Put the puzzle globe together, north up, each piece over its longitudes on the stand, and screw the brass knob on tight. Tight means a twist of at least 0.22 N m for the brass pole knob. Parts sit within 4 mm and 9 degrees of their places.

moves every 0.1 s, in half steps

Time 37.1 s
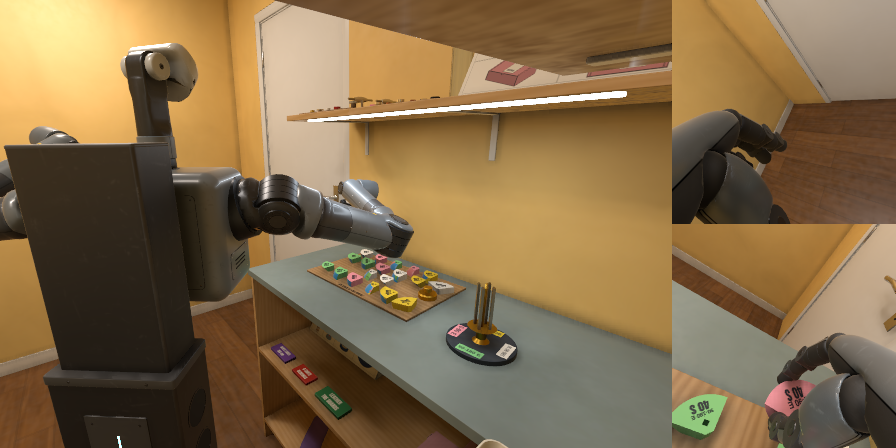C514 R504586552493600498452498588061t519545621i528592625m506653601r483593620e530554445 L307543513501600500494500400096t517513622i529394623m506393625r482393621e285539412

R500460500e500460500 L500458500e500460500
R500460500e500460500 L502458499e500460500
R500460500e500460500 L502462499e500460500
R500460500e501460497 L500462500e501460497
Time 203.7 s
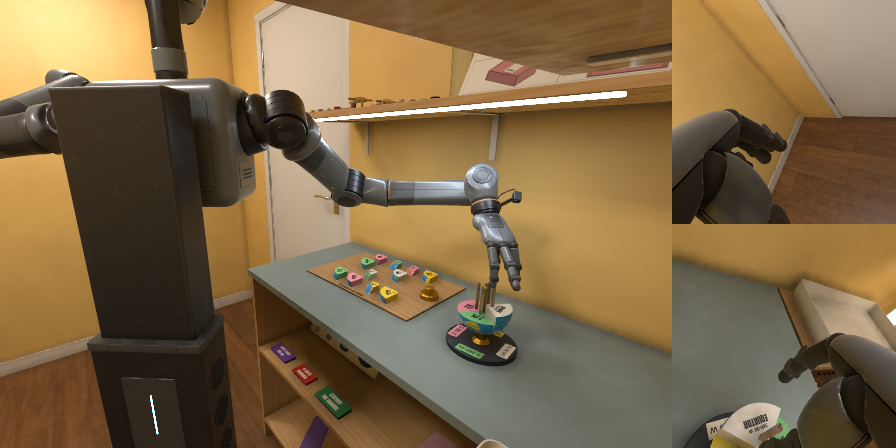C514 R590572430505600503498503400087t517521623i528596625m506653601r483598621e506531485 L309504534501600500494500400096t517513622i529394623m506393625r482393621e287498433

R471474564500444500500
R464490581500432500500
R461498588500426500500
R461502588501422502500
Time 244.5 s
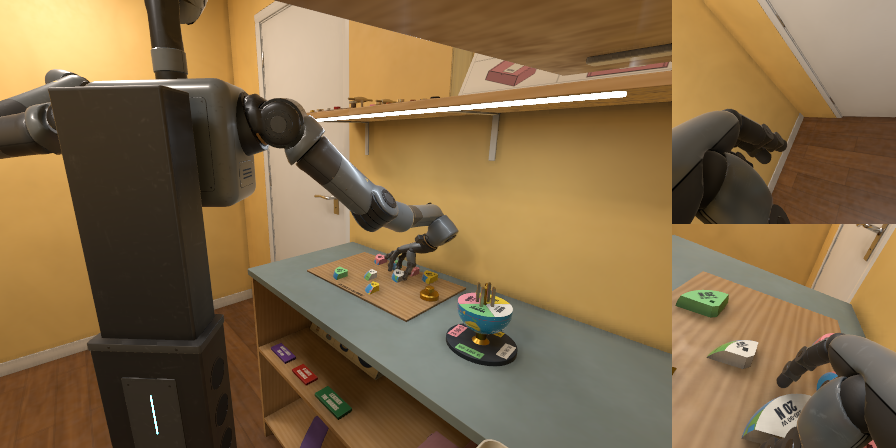C514 R553612522471596493454492588084t517521624i528590625m506653601r483596621e520538448 L309504534501600500494500400096t517513622i529394623m506393625r482393621e287498433

R500508500
hold
hold
hold
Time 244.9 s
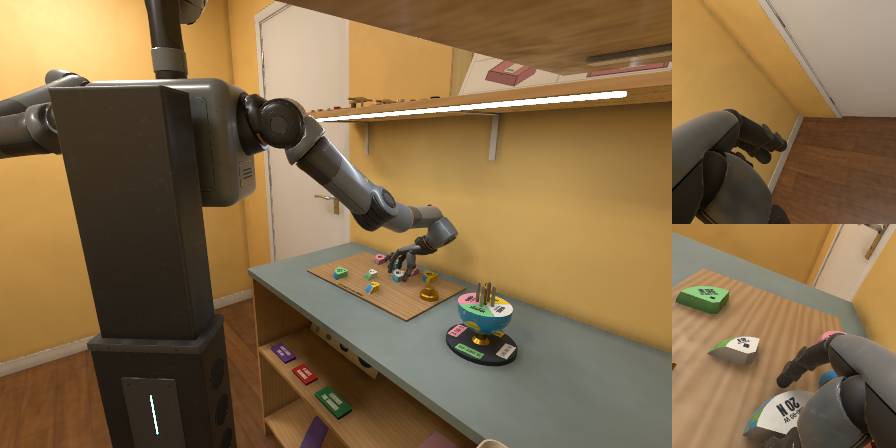C514 R553613522472596493454492588084t517521624i528590625m506653601r483596621e520538449 L309504534501600500494500400096t517513622i529394623m506393625r482393621e287498433

Rt500509500i499493500r501493500
Ri499491500r501490500
Rr501491500
Rt500504499
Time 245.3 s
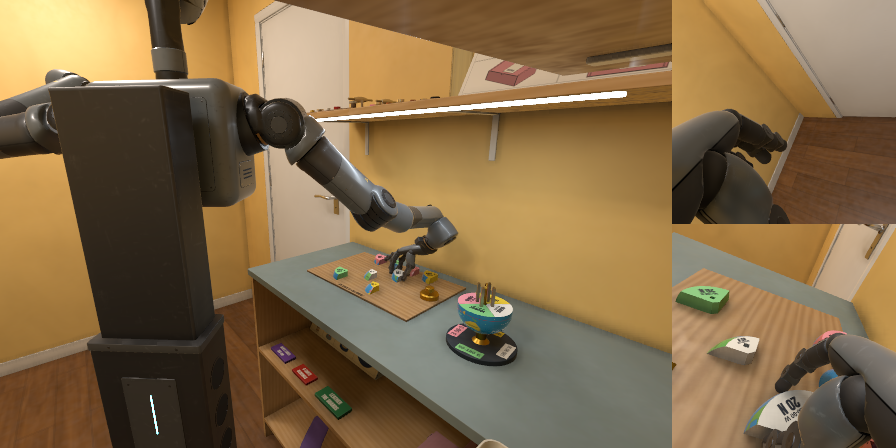C514 R553613522472596493454492588073t516528624i527583625m506653601r484586621e520538449 L309504534501600500494500400096t517513622i529394623m506393625r482393621e287498433

Rt501505499i500496499
Rt501507498i499494499r500497499
Rt501508498i499492499
Rt501510497i499492499r500497499
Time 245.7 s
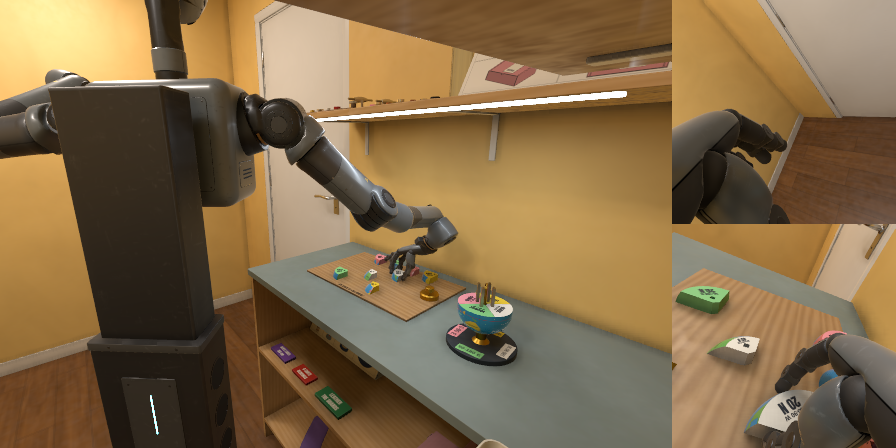C514 R553613522472596493454492588071t517529624i527582624m506653601r484585620e520538449 L309504534501600500494500400096t517513622i529394623m506393625r482393621e287498433

Rt502511497i499491500
Ri499490500r500498500
hold
hold
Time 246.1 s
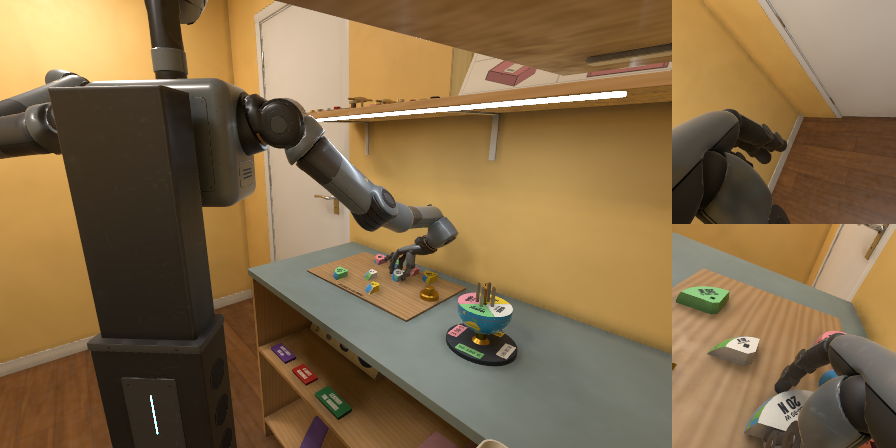C514 R553613522472596493454492588071t517530623i527582625m506653601r484585620e520538449 L309504534501600500494500400096t517513622i529394623m506393625r482393621e287498433

R500494500
R500486500
R500472500
R500458500
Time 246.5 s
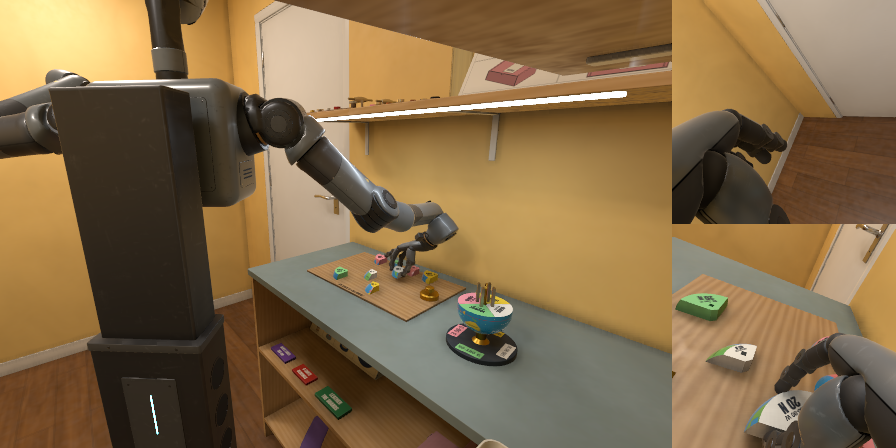C514 R553608522472596493454492588071t517530623i527581625m506653601r484584620e521538447 L309504534501600500494500400096t517513622i529394623m506393625r482393621e287498433

R500440500
R500426500
R500424500
R500430500
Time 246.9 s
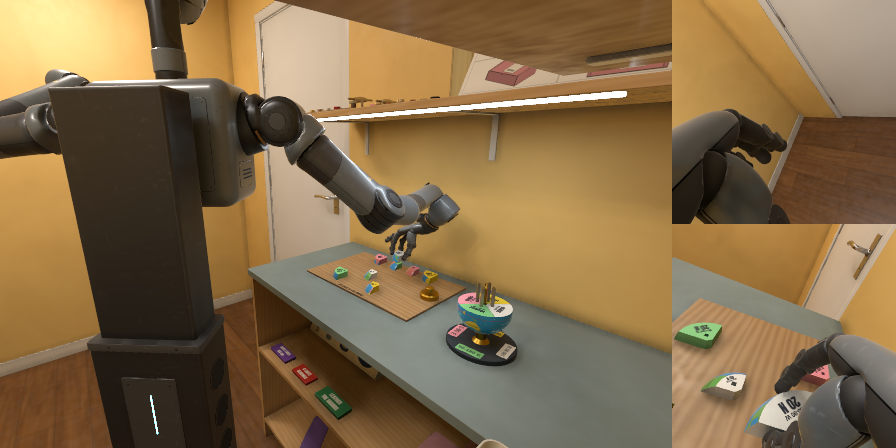C514 R553593522472596493454493588071t517530623i527581625m506653601r484584620e523537440 L309504534501600500494500400096t517513622i529394623m506393625r482393621e287498433

R498446501
R500464500
R500484500
R500496500
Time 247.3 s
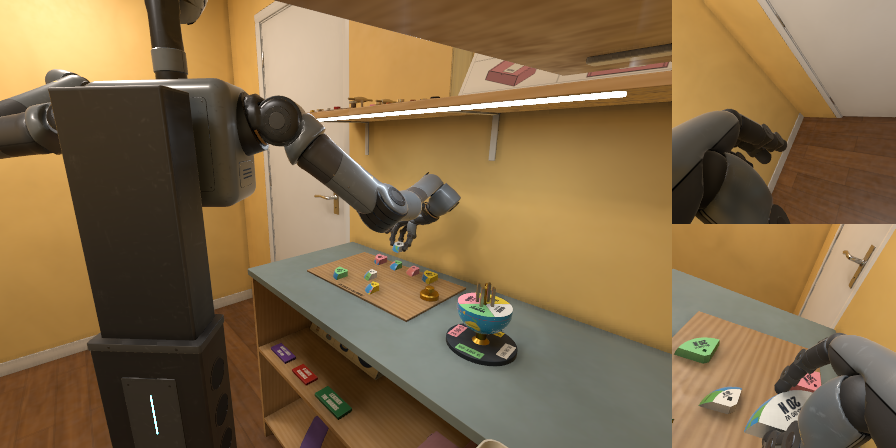C514 R553586522472596493454492588071t517530623i527581625m506653601r484584620e524536438 L309504534501600500494500400096t517513622i529394623m506393625r482393621e287498433

hold
hold
R500504500 L500504500
R500518500e502514499 L500518500e500518500
R500534500e503532498 L500534500e500534500
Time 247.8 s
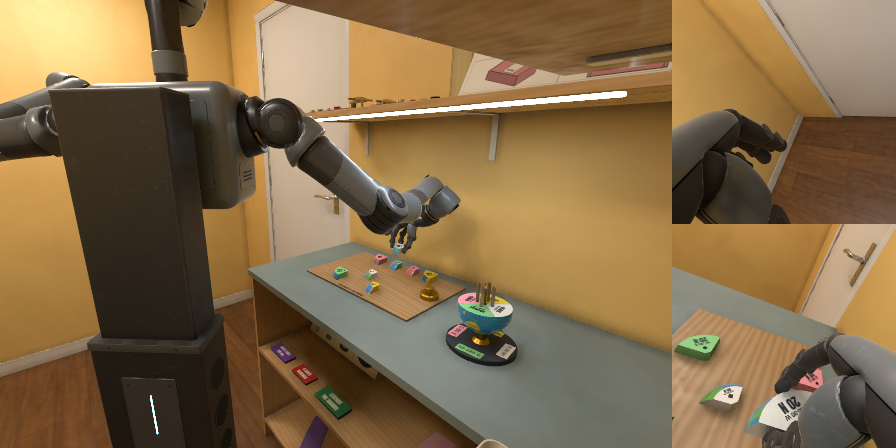C514 R553589522472596493454492588071t517530623i527581625m506653601r484584620e524537438 L309507534501600500494500400096t517513622i529394623m506393625r482393621e287500433

R500546500e502544499 L500546500e500544500
R500550500e499544503 L500550500e501546497
R500546500e499542503 L500546500e501544497
R500540500e500540500 L500540500e500540500
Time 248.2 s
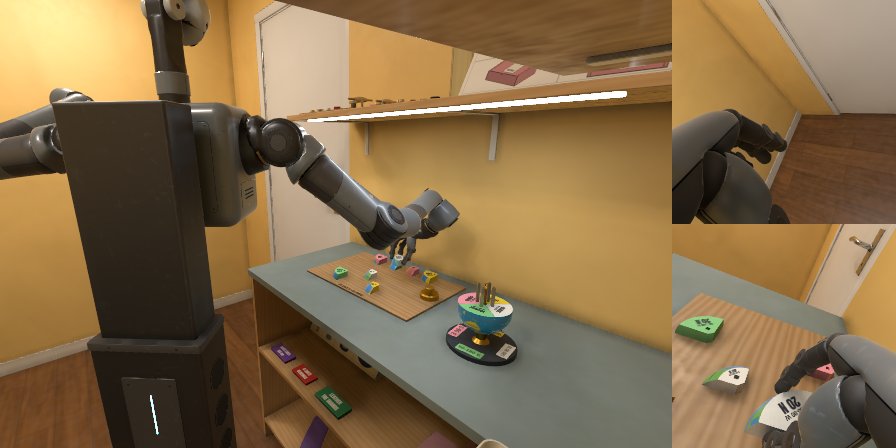C514 R553600522472596493454492588071t517530623i527581625m506653601r484584620e524546438 L309517534501600500494500400096t517513622i529394623m506393625r482393621e287509432

R500532500e502538499 L499530498e499536503
R499516498e502526496 L499516498e499524506
Re501510497
R500498500
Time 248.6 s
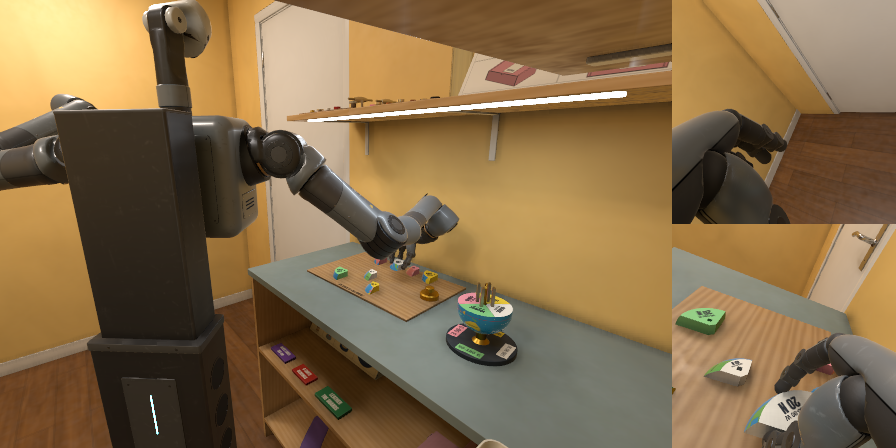C514 R553603522472596493454492588071t517530623i527581625m506653601r484584620e524552437 L309520534501600500494500400096t517513622i529394623m506393625r482393621e287515433

L500500500
hold
hold
R503498493500506500500
R506492484500516500500
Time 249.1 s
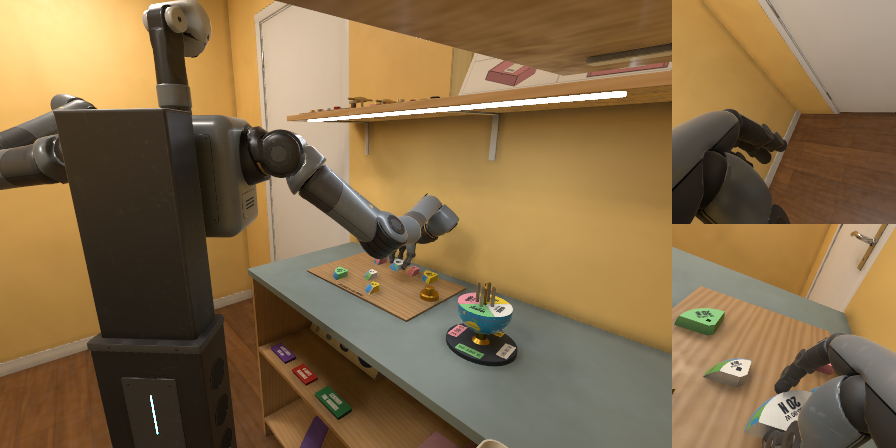C514 R553603521472596494455492589071t517530623i527581625m506653601r484584620e524552436 L309520534501600500494500400096t517513622i529394623m506393625r482393621e287515433

R512484468500534500500
R518478451500552500500
R523472438500566500500
R526466429503576501500
